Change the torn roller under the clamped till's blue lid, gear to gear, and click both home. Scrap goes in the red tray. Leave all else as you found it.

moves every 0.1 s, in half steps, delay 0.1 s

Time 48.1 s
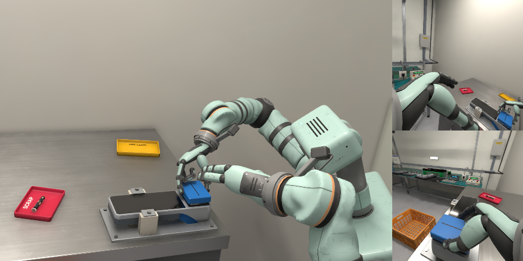C524 R519664537524576440406501465033t513510605i513573605m506538553e567648634 L529611455491554584598518498081t513510603i518411604m503411605e581656390

R502506502
R502506502
hold
hold
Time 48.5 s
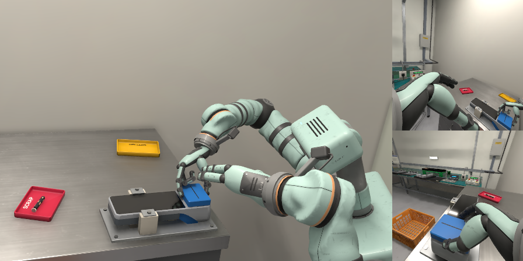C524 R519666537523576439406501465033t514510605i513573605m506538553e567649635 L529611455491554584598518498081t513510603i518411604m503411605e581656390

Rt501523496i501476497
hold
R502502500
R502510500
R502520500
R502526500t500524495i501475496
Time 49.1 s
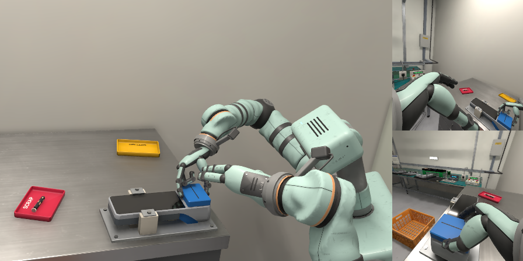C524 R519666537523576439406500465033t515510605i514573605m506538553e567649635 L529611455491554584598518498081t513510603i518411604m503411605e581656390

R502528500t500526494i501474496
R502530498t499527494i500472496
R502528498
R502520498
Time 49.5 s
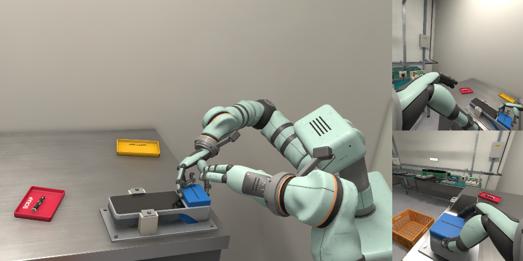C524 R519667537521576439406498465033t517510604i515573605m505538553e568650635 L529611455491554584598518498081t513510603i518411604m503411605e581656390

R502510498
R502500498
R502492498t498526495i500474496
R502492498
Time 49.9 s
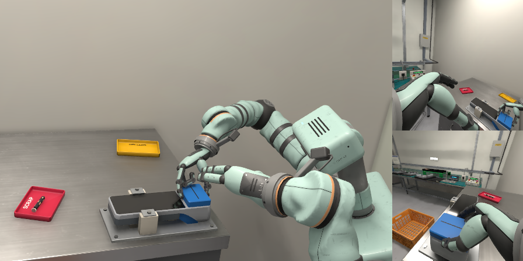C524 R519667537522576439406499465033t516510604i514573605m506538552e567649635 L528611455491554584598518498081t513510603i518411604m503411605e581656390

R504494500t500525495i501476497
Rt502524495i502478497
Rt502522496i501479498
R502496502t502517498i501484499
Rt500506500i500494500
R502498502t500499500i500501500
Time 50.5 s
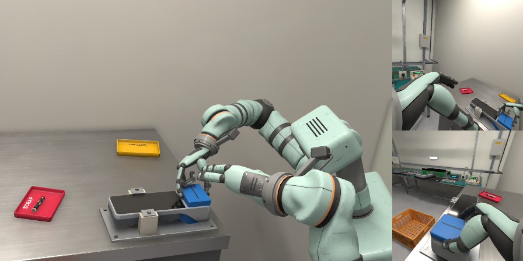C524 R519666537523576439406501465033t513510605i513573605m506538552e567649635 L529611455491554584598518498081t513510603i518411604m503411605e581656390

Rt500499500i500501500
R502494502t500499500i500502500
R502482502t500498500i500502500
R500466506t500493499i500505500m500500502
R495446520t500488500i500510500m500499505
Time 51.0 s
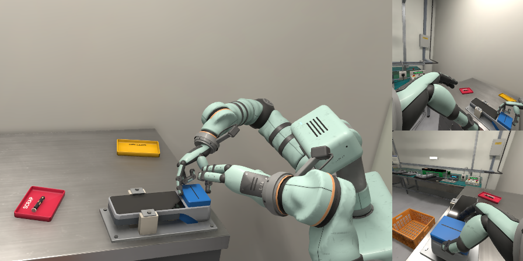C524 R519664537523576439406501465038t513507605i513576605m506538552e567648634 L529611455491554584598518498081t513510603i518411604m503411605e581656390

R487430537t500488500i500510500
R484426549i500505500m500500505
R484434553i500499500m500500505e512480500
R488452541e508486500
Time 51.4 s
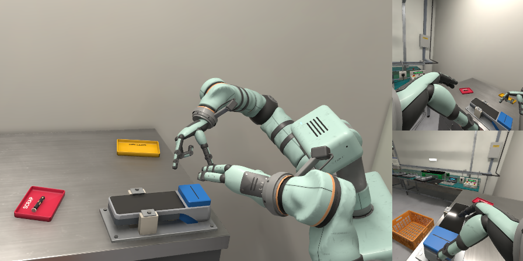C524 R515649546523576439406501465055t513494605i513586605m506537558e569645635 L529611455491554584598518498081t513510603i518411604m503411605e581656390

R493468526m500499503
R496482512
R500494504t500501500
hold
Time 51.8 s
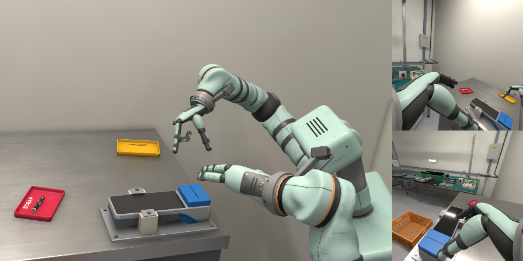C524 R513643550523576439406501465052t513494605i513580606m506536562e571643635 L529611455491554584598518498081t513510603i518411604m503411605e581656390

hold
hold
hold
hold
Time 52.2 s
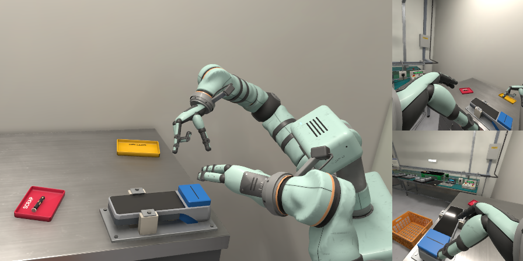C524 R513643550523576439406501465051t513495605i513580606m506536562e571643635 L529611455491554584598518498081t513510603i518411604m503411605e581656390

R502498500
hold
hold
hold
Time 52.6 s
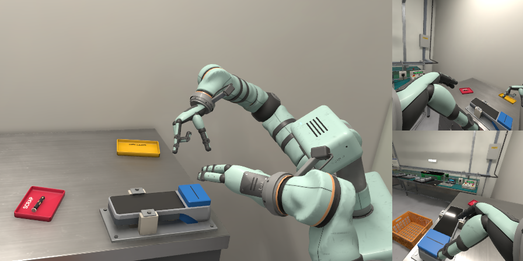C524 R513644550523576439406501465051t513495605i513580606m506536562e571643635 L529611455491554584598518498081t513510603i518411604m503411605e581656390

done
